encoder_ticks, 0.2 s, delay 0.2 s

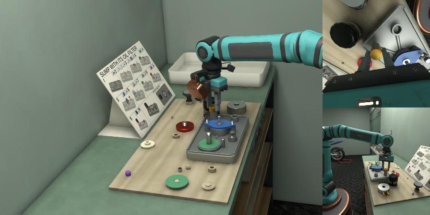R joints 33 5 94 0 81 -86, 607 -349 98, 0 0 -100, -80 60 0, 33. Camera 385 1150 788, 25 -88 -41, -97 -23 -10
2419,2106,3120,2047,2964,1073,33

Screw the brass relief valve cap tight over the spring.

2420,2104,3125,2051,2955,1773,0
